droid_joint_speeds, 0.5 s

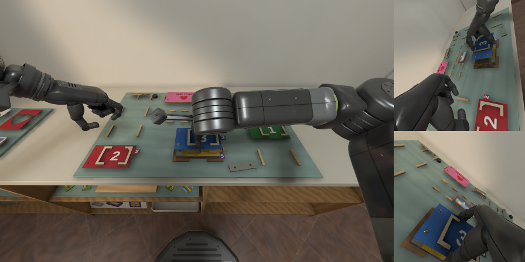R joints 110 22 -86 119 62 -95 95, 466 -4 75, 0 3 -100, 100 1 0, 87, tips 15 -5 125, 23 98 127, 6 96 125, -10 42 56, -22 42 51. L joints 116 74 -80 115 108 -72 -7, 457 263 146, 0 0 -100, -64 77 0, 18, tips 17 -24 106, 17 -70 107, 7 -43 74, -9 -40 66, -21 -39 60. Torso joints 147. Base. Head 0 36. Camera 190 2 419, 66 0 -75, 0 -100 0

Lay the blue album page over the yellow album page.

[-0.04, 0.00, -0.03, 0.01, -0.05, 0.01, 0.02, 0.25, 0.000, 0.000, 0.000, 0.000, 0.000, 0.000, 0.000, 0.000, 0.000, 0.000, 0.000, 0.000, 0.000, 0.000, 0.000, 0.00, 0.00, 0.00, 0.00, 0.00, 0.00, 0.00, 0.82, 0.000, 0.000, 0.000, 0.000, 0.000, 0.000, 0.000, 0.000, 0.000, 0.000, 0.000, 0.000, 0.000, 0.000, 0.000, 0.000, 0.000, 0.000, 0.000, 0.00, 0.00]
